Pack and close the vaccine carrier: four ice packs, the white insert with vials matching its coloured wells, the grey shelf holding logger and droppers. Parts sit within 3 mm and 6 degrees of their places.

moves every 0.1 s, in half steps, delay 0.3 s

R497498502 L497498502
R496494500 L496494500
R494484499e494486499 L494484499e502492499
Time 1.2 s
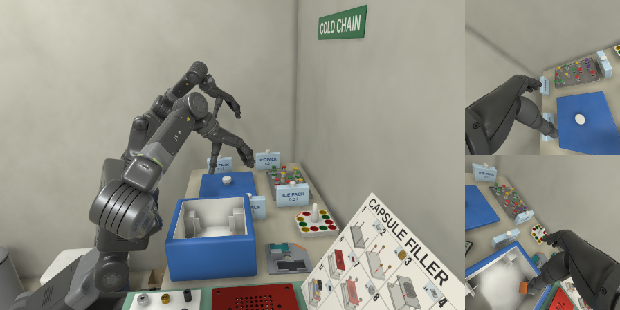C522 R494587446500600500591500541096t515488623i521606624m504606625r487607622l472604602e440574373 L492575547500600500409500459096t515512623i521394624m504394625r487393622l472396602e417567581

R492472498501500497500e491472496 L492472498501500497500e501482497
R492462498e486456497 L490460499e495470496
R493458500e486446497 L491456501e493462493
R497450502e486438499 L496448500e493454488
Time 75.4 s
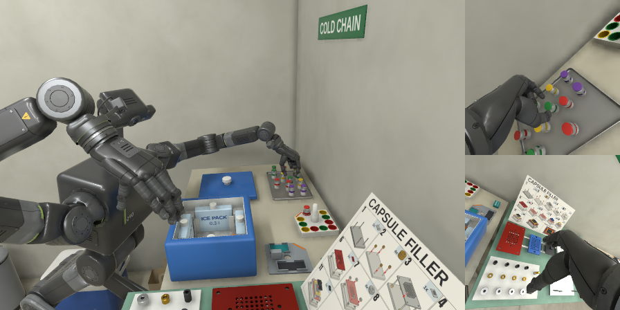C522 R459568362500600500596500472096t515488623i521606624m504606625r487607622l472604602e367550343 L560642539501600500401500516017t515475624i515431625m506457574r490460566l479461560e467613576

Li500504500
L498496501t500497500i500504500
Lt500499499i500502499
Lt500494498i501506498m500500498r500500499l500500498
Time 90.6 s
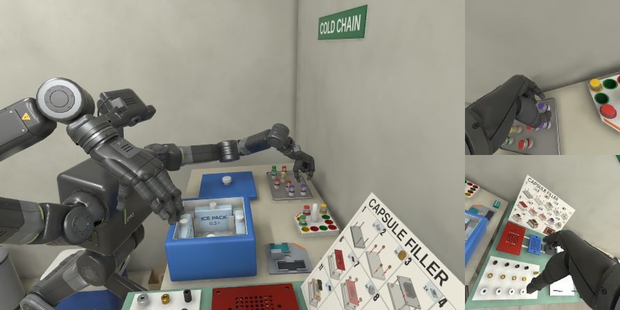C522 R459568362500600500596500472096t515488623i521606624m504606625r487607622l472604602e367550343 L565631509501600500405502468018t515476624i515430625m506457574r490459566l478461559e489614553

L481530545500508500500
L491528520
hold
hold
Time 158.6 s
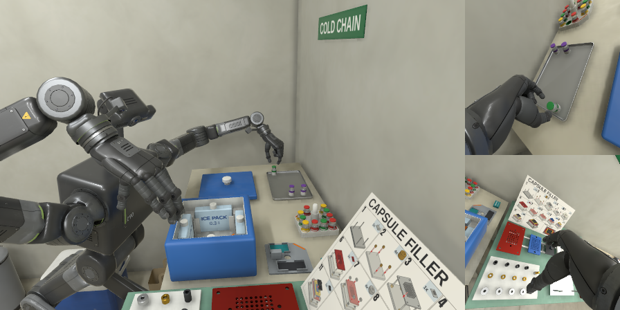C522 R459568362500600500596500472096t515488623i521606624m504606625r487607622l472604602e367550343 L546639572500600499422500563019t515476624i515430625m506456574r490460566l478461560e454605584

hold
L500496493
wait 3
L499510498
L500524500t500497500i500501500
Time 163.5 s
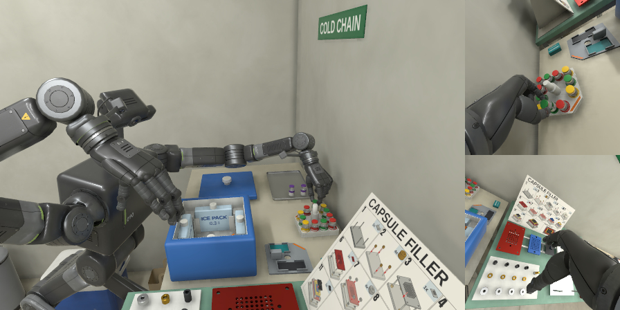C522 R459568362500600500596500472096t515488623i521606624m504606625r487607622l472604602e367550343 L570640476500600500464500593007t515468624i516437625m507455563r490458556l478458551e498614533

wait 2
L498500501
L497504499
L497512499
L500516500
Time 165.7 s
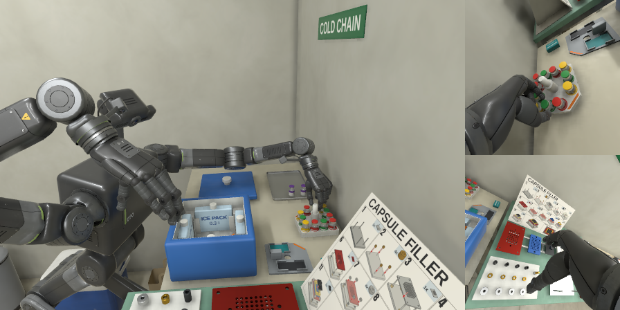C522 R459568362500600500596500472096t515488623i521606624m504606625r487607622l472604602e367550343 L570644477500600500464500593016t515474624i515432625m507456570r490459562l478461555e497616534

L498408501l501500502
L498418501
L498434501
L498458501l500500501
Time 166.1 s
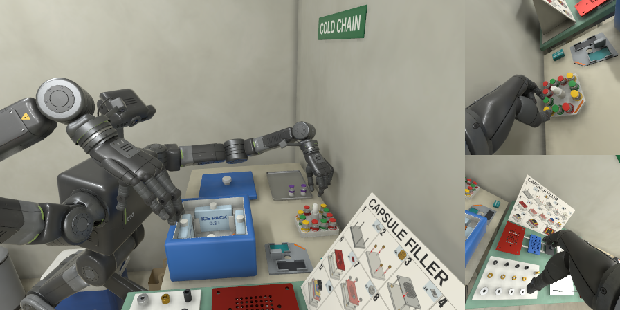C522 R459568362500600500596500472096t515488623i521606624m504606625r487607622l472604602e367550343 L570627476500600500464500593016t515475624i515432625m506457574r490460565l478461557e499608532

L498480501
L498494501
hold
hold
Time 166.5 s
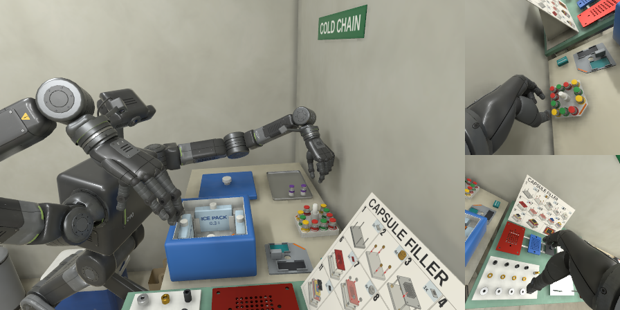C522 R459568362500600500596500472096t515488623i521606624m504606625r487607622l472604602e367550343 L570616477500600500464500593016t515475624i515432625m506457574r490460566l479461559e500600529

R497492502 L497490502
R492476502499500498500e491478505 L496472500e497488483
R492458502e486456508 L494452501499500498500e493474469
R492444502e487440510 L494442501e489456462
R495444503e495438510 L497446502e489448462
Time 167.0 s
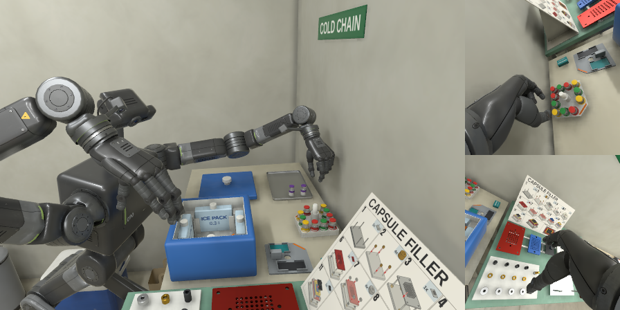C522 R458568362500600500596500472096t515488623i521606624m504606625r487607622l472604602e367550343 L570615477500600500464500593016t515475624i515432625m506457574r490460566l478461559e500599529

R501452502e496442509 L500454500e490446464
R504458500e497446507 L502462499e489448467
R504468500e497450502 L503472501e488452472
R503480501e497460499 L501484502501500502500e490462476
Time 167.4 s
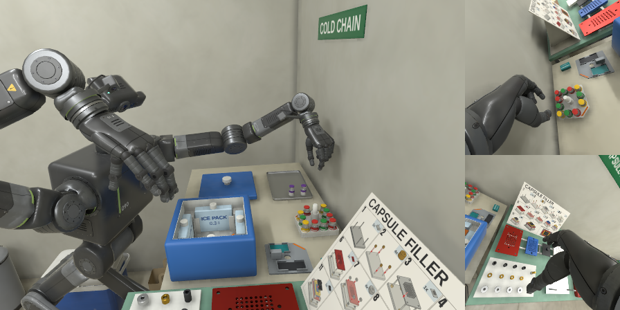C522 R457556362501600500596499472096t515488623i521606624m504606625r487607622l472604602e364539345 L569603477501600499464501593016t515475624i515432625m506457574r490460566l478461559e498591522

R503494501500500500500 L500496500e494482483
Le499500491
hold
hold
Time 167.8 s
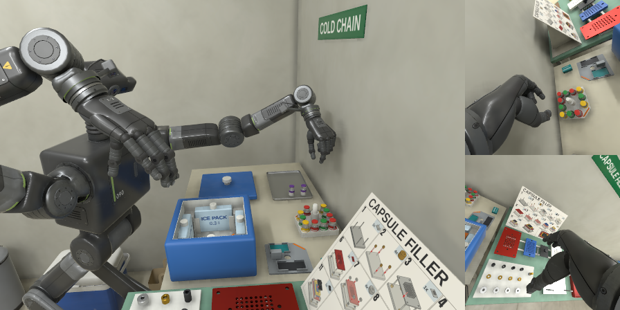C522 R458551362500600500596500472096t515488623i521606624m504606625r487607622l472604602e364528346 L570598477500600500464500593016t515475624i515432625m506457574r490460566l478461559e496581516

hold
hold
Lt500504501i500495501m500500503
Lt500514502i501484503m499498518
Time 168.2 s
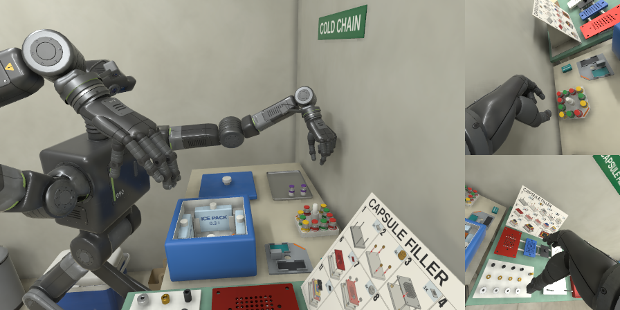C522 R459551362500600500596500472096t515488623i521606624m504606625r487607622l472604602e364528346 L570599476500600500464500593016t515475624i515432625m506457574r490460566l478461559e496581515

R498498501 Lt500527501i504473501m498479540
Lt500531498i505471498m498447545
Lt500524497m500447530
Li505489497m502460510
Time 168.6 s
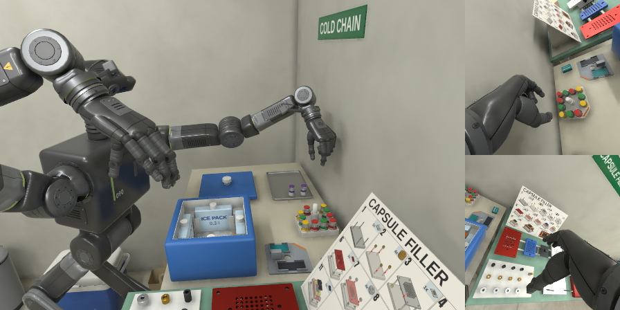C522 R459551362500600500596500472096t515488623i521606624m504606625r487607622l472604602e364528346 L570598476500600500464500593030t515483626i516420628m506457586r490460566l478461559e496581515

Lm502481501
hold
L497498502500498500500i501499500
L497508499500478500500
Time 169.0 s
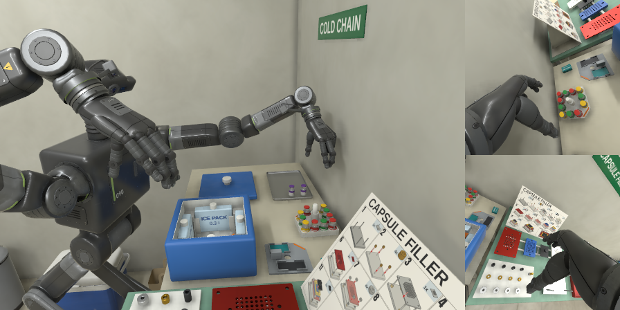C522 R459551362500600500596500472096t515488623i521606624m504606625r487607622l472604602e364528346 L570598476500600500464500593096t515512623i522395625m506399626r490460566l478461559e496581515

L496520493500456500500
L495526491500444500500
L494526490500442500500t500498501i500502501m500502500
L495526489500442500500t500493501i500508501m500508499
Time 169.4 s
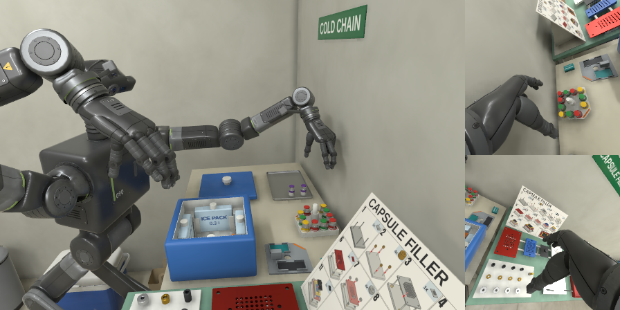C522 R459551362500600500596500472096t515488623i521606624m504606625r487607622l472604602e364528346 L570600476500600500454500589096t515512623i524394624m506394626r490460566l478461559e496584516

L495526489500442500500t500488501i500512501m500511499
L495526489500440500500t500486501i500512500m500512500
L494528490500440500500i500511500m500513501
L494528490500442500500i500512500m500513500
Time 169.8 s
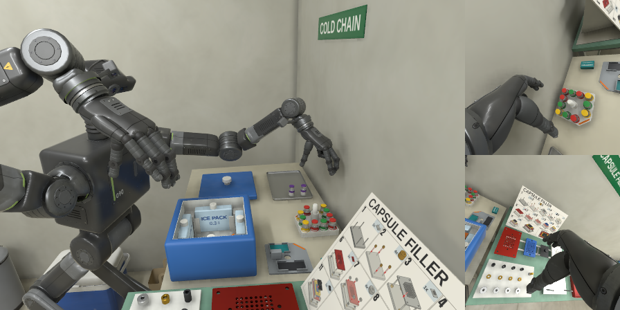C522 R459551362500600500596500472096t515488623i521606624m504606625r487607622l472604602e364528346 L569606473500600500422500563095t515509624i524400626m506399625r490460566l478461559e494597521

L495526489500442500500t500497498i500512500m500512500
L495526489500442500500t500492499i500512500m500512500
L495528489500440500500t500489500i500512500m500512500
L494528490500442500500t500488500i500511500m500511500
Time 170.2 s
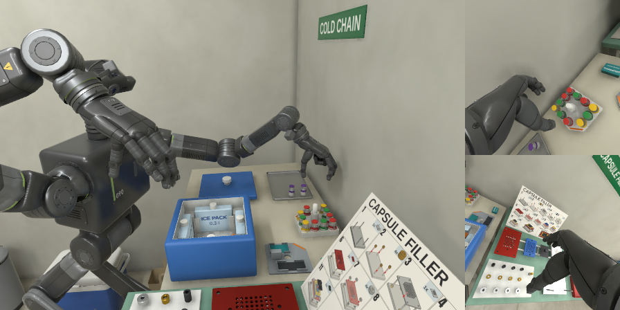C522 R459551362500600500596500472096t515488623i521606624m504606625r487607622l472604602e364528346 L568612471500600500403500525066t515496625i524416625m506416625r490460566l478461559e493604519

L494530490500442500500t500489500i500505500m500505500
L495530491500442500500t500490500i500503500m500503500
L496532490500440500500t500499500i500503500m500502500
L495532489500440500500t500496499i500505499m500505499r500500498l501500499
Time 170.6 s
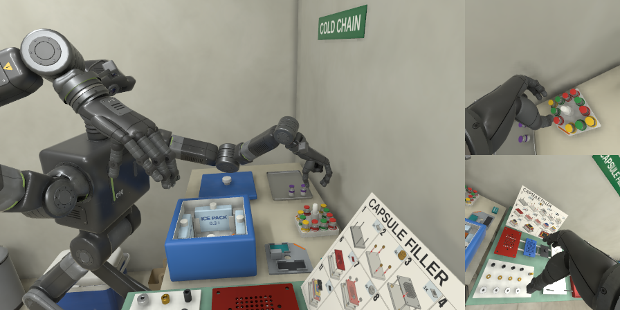C522 R459551362500600500596500472096t515488623i521606624m504606625r487607622l472604602e364528346 L567618469500600500402500482039t515484624i524430625m506430625r490460566l478461559e492607513

L494534490500442500500t500497500i500501500m500501500r501500500l501500500
L496536493500454500500t500496500i499500500m500501500r501500500
L498536497502468499500t500500501i500498500m500498500r500500501l500500501
L497526499500482500500t500499500
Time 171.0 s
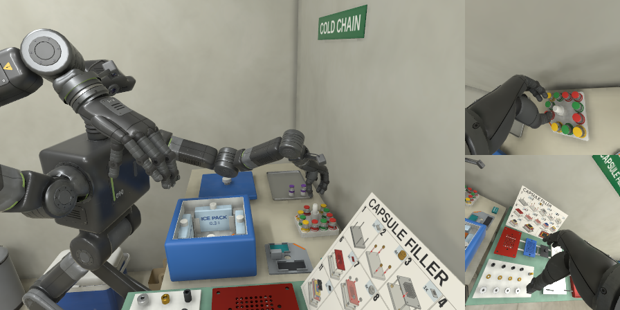C522 R459551361500600500596500472096t515488623i521606624m504606625r487607622l472604602e364528346 L567626466499600500418499442029t515477624i524434625m506434625r490460565l479461559e491607502

L498510501500494500500
hold
hold
hold
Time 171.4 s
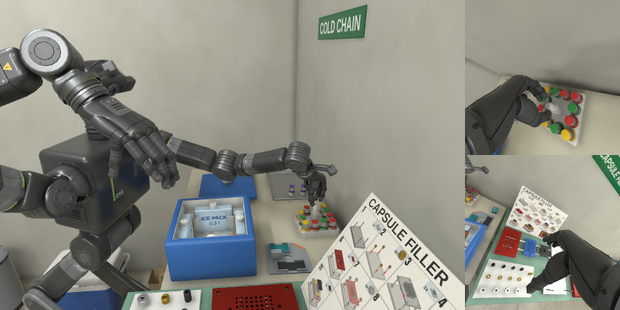C522 R459551361500600500596500472096t515488623i521606624m504606625r487607622l472604602e364528346 L566632465500600500432500427028t515475625i524433625m506432625r490460566l479461560e490607495

L498510501
L498522501t500497500i500501500m500502500
L498528501t500495500i500504500m500504500
L499526503m500504500
L498516504t500496500i500504500m500504500
